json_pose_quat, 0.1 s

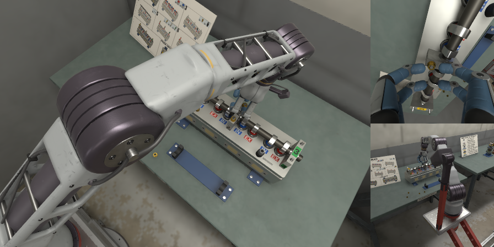R 923 -153 1062, -7 18 -98, -93 -36 0, 23, tips 19 -19 131, 18 19 131, -18 19 130, -18 -19 131. Base. Camera 558 -249 1639, 32 28 -91, 65 -76 -1
{"arm": {"position": [0.923, -0.153, 1.062], "rotation": [0.055, -0.820, 0.564, 0.079], "gripper": 0.023, "thumb": [0.019, -0.019, 0.131], "index": [0.018, 0.019, 0.131], "middle": [-0.018, 0.019, 0.130], "ring": [-0.018, -0.019, 0.131]}, "base": [0.000, 0.000, 0.000]}

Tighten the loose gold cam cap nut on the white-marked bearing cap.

{"arm": {"position": [0.916, -0.158, 1.065], "rotation": [0.033, -0.938, 0.332, 0.090], "gripper": 0.022, "thumb": [0.019, -0.020, 0.131], "index": [0.018, 0.020, 0.130], "middle": [-0.018, 0.018, 0.130], "ring": [-0.018, -0.019, 0.130]}}
